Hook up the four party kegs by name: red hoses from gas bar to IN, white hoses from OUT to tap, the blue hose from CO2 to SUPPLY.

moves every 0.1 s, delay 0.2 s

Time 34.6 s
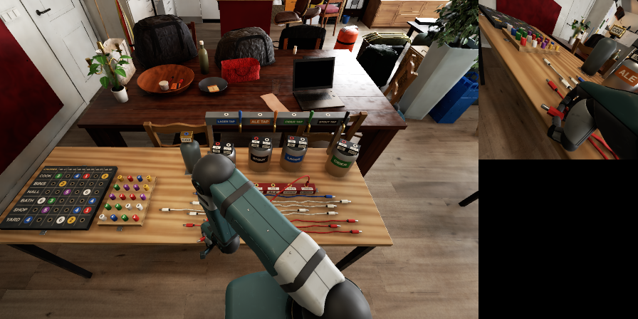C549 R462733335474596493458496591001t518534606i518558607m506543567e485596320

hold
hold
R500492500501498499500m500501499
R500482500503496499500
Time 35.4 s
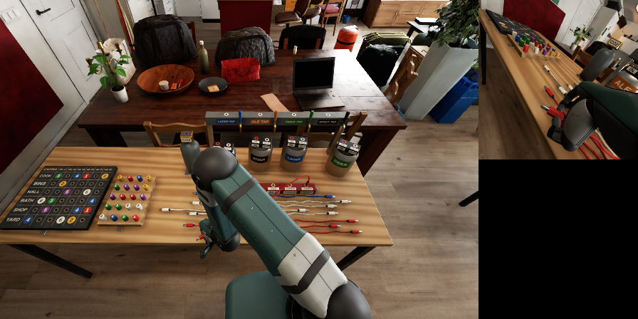C549 R463720335478598498450490586002t518534606i519558608m506544563e488584317

R525454515513495495500t502516491i503484490
R532461521513498494500t503518489i503482488
R538469525512501494500t503520488i501480487
R542475528511502493500t504522486i504479485
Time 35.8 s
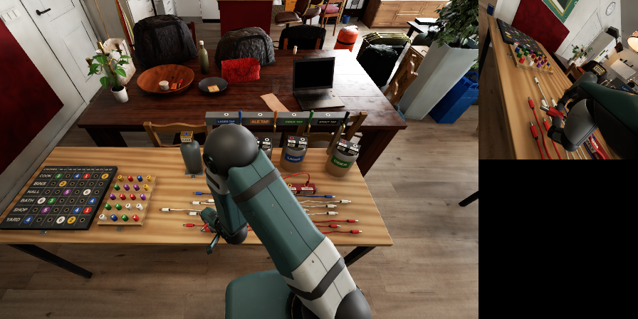C549 R474699343486598517442478578002t518534605i518558607m506545562e499567314

R544478529511503492500t504523485i505478484
R544477530511504492500
R544477530511504492500
R545478530510504491500
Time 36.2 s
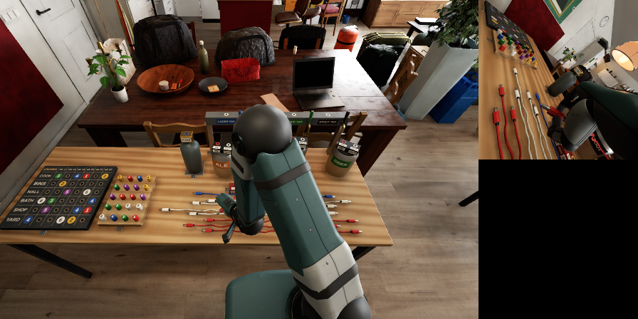C549 R491689355497595532443472577002t518535605i519558607m506545562e512559315

R545478530510504490500
R544478530509504490500
R544478530509504489500
R544477530509504488500
